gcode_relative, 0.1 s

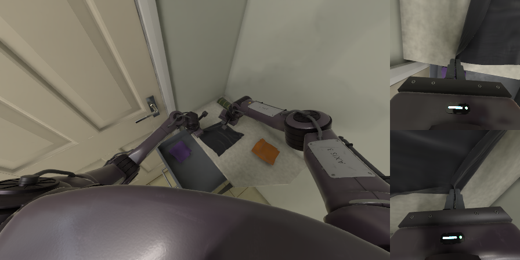R 666 -100 820, 31 18 -93, 28 92 27, 2. L 553 71 834, 31 -6 -95, -67 -73 -17, 2. Base. Head 9 57. Camera 126 10 1531, 53 8 -84, 15 -99 0

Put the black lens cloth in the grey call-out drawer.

T1 G91 G1 X0.0 Y0.0 Z0.0 A0.0 B0.0 C0.0 S30.2
T2 G91 G1 X0.0 Y0.0 Z0.0 A0.0 B0.0 C0.0 S4.5
